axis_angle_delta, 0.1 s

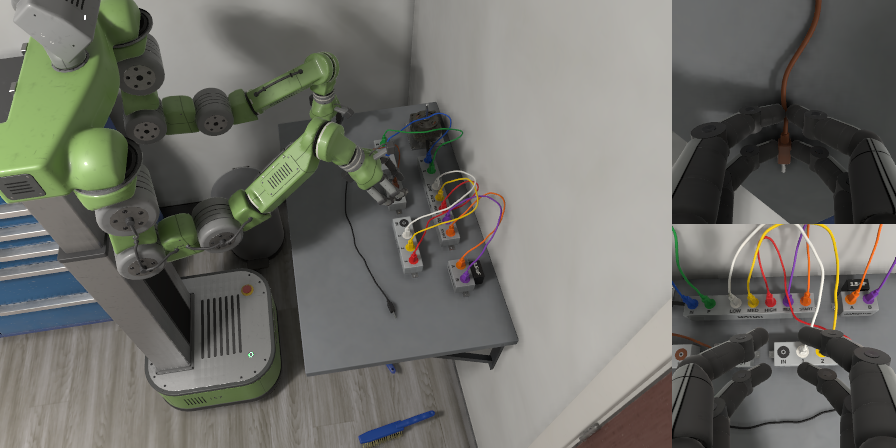R 633 -100 194, 62 0 -78, 0 -100 0, 24, tips 18 -20 147, 18 20 146, -18 20 147, -18 -20 147. L 509 268 13, 0 0 -100, -64 -77 0, 0, tips 19 9 143, 18 -7 143, -18 -10 144, -18 12 144. Base. Camera 440 -899 1246, 3 56 -82, 99 -14 -6

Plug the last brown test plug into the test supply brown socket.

right position: 0.0 0.0 0.0; index: 0.0 0.0 0.0; middle: 0.0 0.0 0.0; ring: 0.0 0.0 0.0
left position: 0.0 0.0 0.4; thumb: 0.0 -1.5 -0.7; index: 0.0 2.3 -1.4; middle: 0.0 2.6 -1.5; ring: 0.0 -2.7 -1.5
base: 0.0 0.0 0.0
